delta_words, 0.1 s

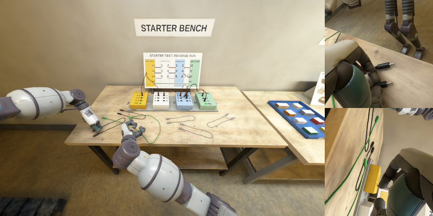R -142 530 415, 46 43 78, -85 -5 53, 11, tips 24 36 133, 26 81 135, 9 54 92. L -455 624 444, -4 100 -5, -86 -1 52, 0, tips 24 -44 133, 27 -70 135, 9 -54 86. Base. Head 0 43. Camera 622, 0 68 73, 100 0 0

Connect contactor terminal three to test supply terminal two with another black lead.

R right 0 open 1t500500500i500500500m500500500 L up 4 open 1t501492496i502508496m500500496 B500500500 E501500
